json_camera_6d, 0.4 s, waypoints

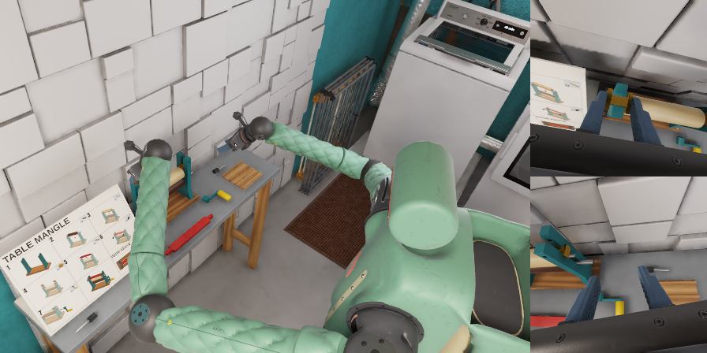R -163 -124 1697, -71 26 65, 43 -57 70, 53. L -442 4 1455, -53 36 76, 59 -49 64, 33. Base. Camera 2090, 11 -73 -67
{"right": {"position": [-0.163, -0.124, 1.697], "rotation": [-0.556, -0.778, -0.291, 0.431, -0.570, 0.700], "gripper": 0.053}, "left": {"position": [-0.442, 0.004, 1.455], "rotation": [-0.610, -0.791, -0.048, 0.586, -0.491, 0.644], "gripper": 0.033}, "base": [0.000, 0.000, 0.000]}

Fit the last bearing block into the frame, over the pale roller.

{"right": {"position": [-0.164, -0.124, 1.696], "rotation": [-0.556, -0.778, -0.291, 0.431, -0.570, 0.700], "gripper": 0.053}, "left": {"position": [-0.443, 0.010, 1.474], "rotation": [-0.608, -0.793, -0.051, 0.587, -0.492, 0.643], "gripper": 0.023}, "base": [0.000, 0.000, 0.000]}
